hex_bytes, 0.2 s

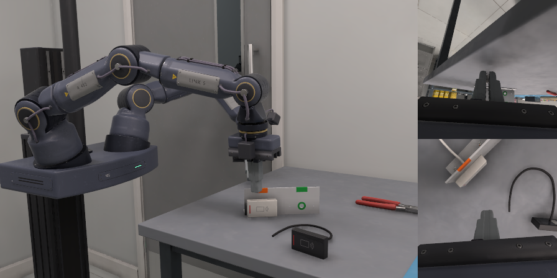R 102 259 931, 5 100 7, 81 0 -58, 0. L 128 331 1313, -1 68 -73, 100 0 0, 4. Camera 1158, 0 15 99, 100 3 0

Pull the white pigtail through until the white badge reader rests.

800800800800800800FB382E7F97CD800800800D33
